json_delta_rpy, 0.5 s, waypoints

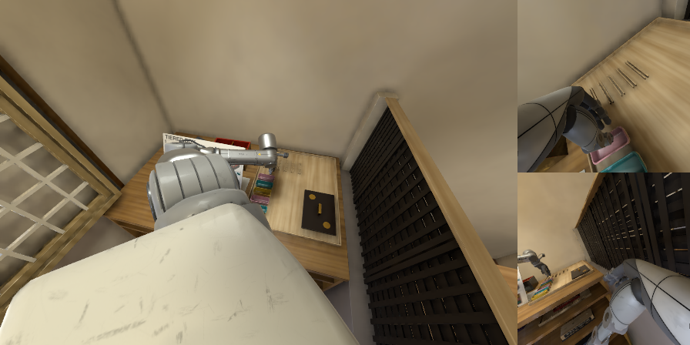R 138 -165 125, 0 85 -52, 99 8 14, 104, tips 9 -10 133, 25 112 135, 6 113 135, -11 113 131. L 420 610 70, -15 -19 -97, -63 -74 24, 14, tips 16 -35 134, 26 -66 135, 7 -65 135, -11 -44 71. Base. Head 64 48. Camera 84 73 764, 29 60 -75, 90 -43 0

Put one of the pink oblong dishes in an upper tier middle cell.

{"right": {"position": {"x": 0.1, "y": 0.2, "z": 0.0}, "rotation": {"roll": 0.0, "pitch": 0.1, "yaw": 0.0}, "thumb": {"thumb_x": 0.0, "thumb_y": 0.1, "thumb_z": 0.0}, "index": {"index_x": 0.1, "index_y": -0.1, "index_z": 0.0}, "middle": {"middle_x": 0.1, "middle_y": 0.0, "middle_z": 0.0}, "ring": {"ring_x": 0.0, "ring_y": -0.1, "ring_z": 0.0}}, "left": {"position": {"x": 1.9, "y": -0.3, "z": -37.6}, "rotation": {"roll": 0.4, "pitch": 0.5, "yaw": 0.5}, "grip": 0.14, "thumb": {"thumb_x": -0.4, "thumb_y": -0.1, "thumb_z": 0.0}, "ring": {"ring_x": 0.0, "ring_y": 0.0, "ring_z": 0.1}}, "base": {"forward": 0.2, "left": -0.1, "turn_left": 0.0}}
